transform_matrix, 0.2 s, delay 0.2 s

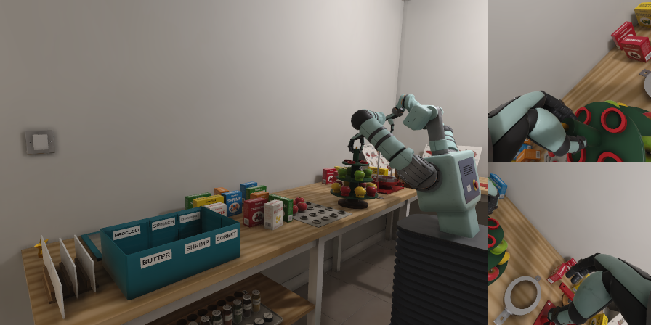R 455 -300 413, 0 0 -100, 100 0 0, 51, tips 12 7 104, 18 71 105, 4 71 105. L 501 -55 309, -1 3 -100, -99 -12 1, 23, tips 13 -19 105, 18 -55 105, 4 -56 105. Base. Camera -306 1463 479, 75 -64 -15, -65 -76 1
right matrix: -0.004 1.000 0.002 0.455 1.000 0.004 -0.001 -0.300 -0.001 0.002 -1.000 0.413; gripper: 0.051; thumb: 0.012 0.007 0.104; index: 0.018 0.071 0.105; middle: 0.004 0.071 0.105
left matrix: 0.115 -0.993 -0.011 0.501 -0.993 -0.115 0.032 -0.055 -0.033 0.007 -0.999 0.309; gripper: 0.023; thumb: 0.013 -0.019 0.105; index: 0.018 -0.055 0.105; middle: 0.004 -0.056 0.105
base: 0.000 0.000 0.000

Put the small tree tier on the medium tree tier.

right gripper: 0.052; thumb: 0.012 0.006 0.104; middle: 0.003 0.071 0.105
left matrix: 0.115 -0.993 -0.012 0.501 -0.993 -0.115 0.031 -0.055 -0.033 0.008 -0.999 0.309; gripper: 0.025; thumb: 0.013 -0.018 0.105; index: 0.018 -0.056 0.105; middle: 0.004 -0.057 0.105
